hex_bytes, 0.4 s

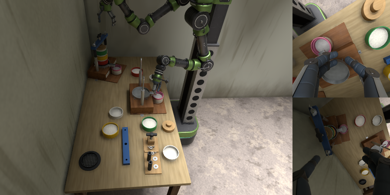R -270 621 1509, 0 100 0, 94 0 -35, 106, tips 0 -62 145, 12 61 147, -12 60 147. L 127 949 1107, 0 100 0, -46 0 -89, 17, tips 0 17 146, 12 -16 146, -12 -16 147. Base. Camera 1135, 4 68 73, 100 -6 0

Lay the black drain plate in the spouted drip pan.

800800800800800800290800800800800800800800800800800800800800800800DE5800800800800800800800800800901D27807
